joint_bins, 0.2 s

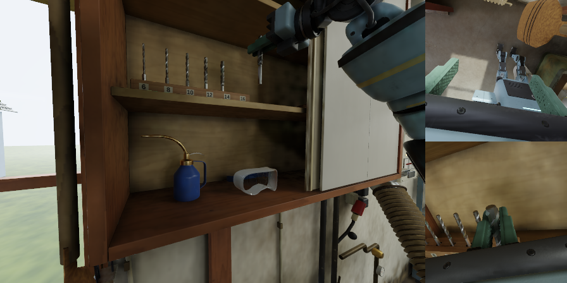R joints 156 44 -70 72 -101 67 22, 465 -308 1733, 97 24 4, 24 -97 0, 12. L joints 169 37 -113 83 -41 115 -134, 351 252 1431, 0 0 -100, 0 -100 0, 110. Torso joints 494. Camera 128 -36 1488, 92 -39 -4, -39 -92 0

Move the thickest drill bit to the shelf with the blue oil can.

120 149 144 169 124 141 147 0 128 128 128 128 128 128 128 255 128
